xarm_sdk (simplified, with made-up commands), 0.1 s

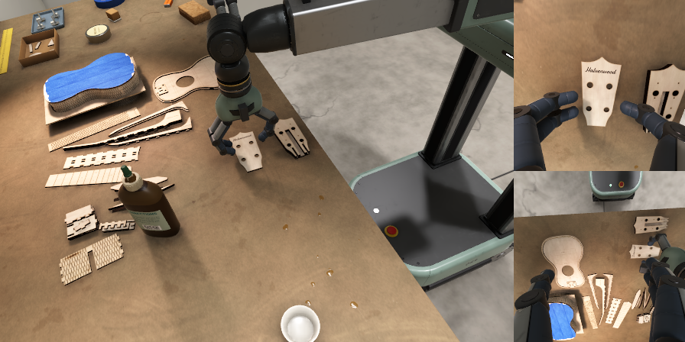R 633 -174 226, 0 0 -100, 0 100 0, 126, tips 0 -75 146, 12 74 147, -12 74 147. L 668 3 24, 0 0 -100, -100 4 0, 55, tips 0 36 134, 12 -36 136, -12 -35 136. Camera 777 514 561, -15 -62 -77, -93 35 -11
right.set_servo_cartesian([633.2, -174.4, 225.7, -180.0, 0.0, 180.0])
right.set_gripper_position(850)
right.move_thumb(0.0, -74.9, 145.6)
right.move_index(11.5, 73.6, 146.7)
right.move_middle(-11.5, 73.6, 146.7)
left.set_servo_cartesian([668.5, 3.0, 24.4, 179.8, -0.1, -92.1])
left.set_gripper_position(370)
left.move_thumb(0.0, 36.4, 134.3)
left.move_index(11.5, -35.6, 135.6)
left.move_middle(-11.5, -35.5, 135.5)

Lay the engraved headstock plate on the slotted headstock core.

left.set_servo_cartesian([668.9, 2.9, 22.4, 179.9, -0.1, -92.1])
left.set_gripper_position(375)
left.move_thumb(0.0, 36.9, 134.8)
left.move_index(11.5, -36.0, 135.7)
left.move_middle(-11.5, -35.8, 135.6)
